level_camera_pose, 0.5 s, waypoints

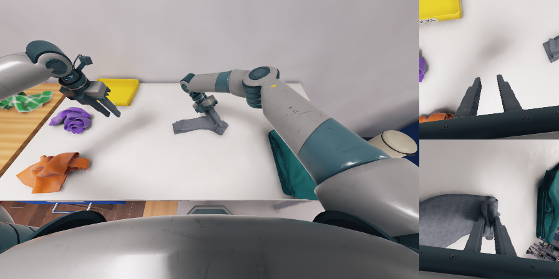R 54 599 473, 55 77 -33, 66 -64 -39, 20. L -425 456 424, 0 99 17, 100 0 -1, 36. Base. Head 0 57. Camera 1429, 0 84 54, 100 0 0
R513650368555577467566436461020 L394614356500599517600500499036 B500500500 E500500

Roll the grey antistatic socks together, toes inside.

R512649369555577467566436461020
